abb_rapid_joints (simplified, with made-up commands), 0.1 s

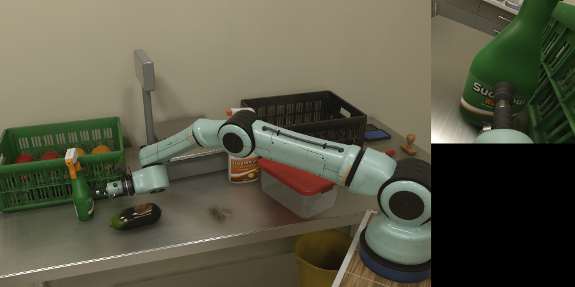R joints -2 77 -6 46 118 52 17, 1110 100 73, 71 70 -9, 61 -54 57, 0. Camera 220 828 777, 46 -76 -45, -86 -51 -2
MoveAbsJ [-1.8,77.4,-5.8,45.5,117.7,52.2,17.0], v10, fine, tool0;
g_MoveTo 0.0;

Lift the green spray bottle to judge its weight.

MoveAbsJ [-1.8,76.0,-5.6,46.5,117.5,52.2,17.2], v100, fine, tool0;
